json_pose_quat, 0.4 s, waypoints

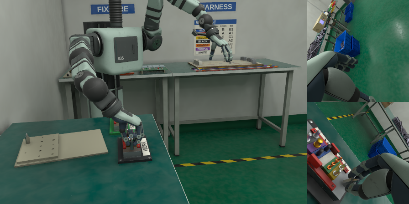R 641 -365 59, 0 0 -100, 49 87 0, 8, tips 12 28 105, 21 48 106, 6 48 106, -8 34 55. L 481 289 236, 0 0 -100, -100 0 0, 81, tips 13 10 103, 18 -89 104, 3 -89 105, -11 -90 102. Base. Camera 1299 -836 416, -73 63 -27, 66 75 -3
{"right": {"position": [0.641, -0.365, 0.059], "rotation": [0.001, 0.255, 0.967, -0.002], "gripper": 0.008, "thumb": [0.012, 0.028, 0.105], "index": [0.021, 0.048, 0.106], "middle": [0.006, 0.048, 0.106], "ring": [-0.008, 0.034, 0.055]}, "left": {"position": [0.481, 0.289, 0.236], "rotation": [0.000, 0.707, -0.707, -0.001], "gripper": 0.081, "thumb": [0.013, 0.010, 0.103], "index": [0.018, -0.089, 0.104], "middle": [0.003, -0.089, 0.105], "ring": [-0.011, -0.090, 0.102]}, "base": [0.000, 0.000, 0.000]}

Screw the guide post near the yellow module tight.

{"right": {"position": [0.639, -0.363, 0.059], "rotation": [0.000, 0.399, 0.917, 0.001], "gripper": 0.000, "thumb": [0.015, 0.046, 0.098], "index": [0.019, 0.040, 0.103], "middle": [0.005, 0.042, 0.102], "ring": [-0.008, 0.034, 0.052]}, "left": {"rotation": [0.000, 0.707, -0.707, 0.000]}}
